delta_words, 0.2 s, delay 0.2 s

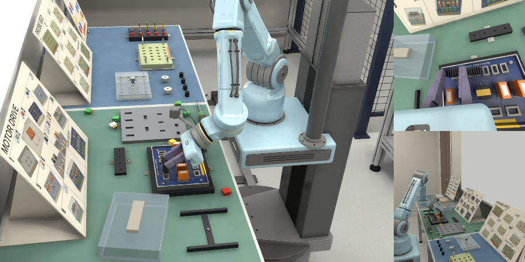R -47 772 1065, -81 58 -13, -16 1 99, 27. Base. Camera 852, 2 54 84, 100 -4 0

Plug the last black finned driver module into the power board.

R left 1 down 3 away 1 tipaway 0 close 27 B500500500
